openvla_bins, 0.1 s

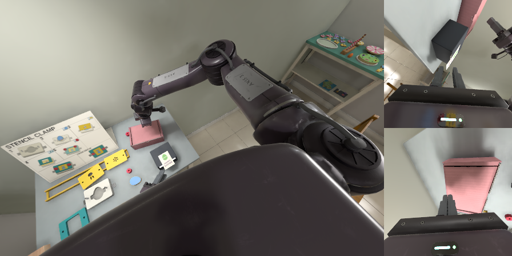R -268 -40 723, -31 25 92, 31 94 -15, 0. L -139 224 613, 29 -61 74, -23 -79 -56, 22. Base. Camera 727, 0 -51 -86

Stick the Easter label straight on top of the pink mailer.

128 128 128 128 128 128 12 133 127 131 132 125 128 51 128 128 128
